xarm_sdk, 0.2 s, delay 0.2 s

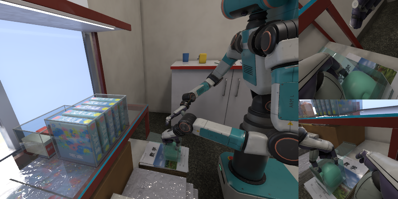R 415 11 175, -27 65 -71, 92 38 0, 93, tips 15 -37 105, 21 130 99, 4 132 103, -13 133 99, -32 124 76. L 457 154 125, -3 -4 -100, -90 43 1, 29, tips 14 -12 123, 15 -79 123, 7 -33 70, -8 -29 64, -17 -31 56. Camera 383 774 635, 27 -90 -35, -96 -27 -4
right.set_servo_cartesian([414.9, 11.3, 175.1, 179.7, -44.8, 112.7])
right.set_gripper_position(850)
right.move_thumb(15.1, -37.2, 104.8)
right.move_index(21.4, 130.4, 99.3)
right.move_middle(3.8, 131.6, 103.1)
right.move_ring(-12.7, 132.6, 99.4)
right.move_little(-32.0, 124.2, 76.3)
left.set_servo_cartesian([457.5, 153.9, 124.5, 179.5, -2.7, -115.7])
left.set_gripper_position(264)
left.move_thumb(14.4, -11.9, 122.6)
left.move_index(14.9, -79.0, 123.0)
left.move_middle(7.0, -32.6, 69.7)
left.move_ring(-7.9, -28.7, 64.1)
left.move_little(-17.1, -31.1, 56.2)

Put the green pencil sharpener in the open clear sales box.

right.move_thumb(15.0, -37.5, 104.5)
right.move_index(21.3, 130.2, 99.5)
right.move_middle(3.9, 132.2, 103.0)
right.move_ring(-12.6, 132.8, 98.9)
right.move_little(-31.9, 123.9, 75.9)
left.set_servo_cartesian([457.1, 154.3, 125.0, 179.4, -2.7, -115.6])
left.set_gripper_position(299)
left.move_thumb(14.4, -8.4, 122.5)
left.move_index(15.1, -82.5, 123.0)
left.move_middle(6.9, -32.5, 70.2)
left.move_ring(-7.4, -28.6, 64.2)
left.move_little(-17.1, -31.1, 57.2)
